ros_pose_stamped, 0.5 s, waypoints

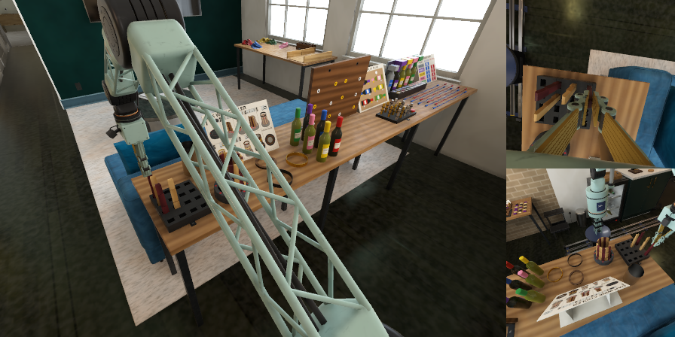R 993 33 183, 0 0 -100, 100 1 0, 8. Base. Camera 51 159 810, 65 -47 -59, -59 -81 0
pose: {position: {x: 0.9933, y: 0.0330, z: 0.1828}, orientation: {x: 0.705, y: 0.710, z: 0.000, w: 0.001}}
gripper: {position: 0.0085}
base: {forward: 0.0000, left: 0.0000, turn_left: 0.000}

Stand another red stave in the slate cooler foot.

pose: {position: {x: 0.9914, y: 0.0283, z: 0.2410}, orientation: {x: 0.708, y: 0.706, z: 0.001, w: 0.003}}
gripper: {position: 0.0000}
base: {forward: 0.0001, left: -0.0001, turn_left: 0.000}
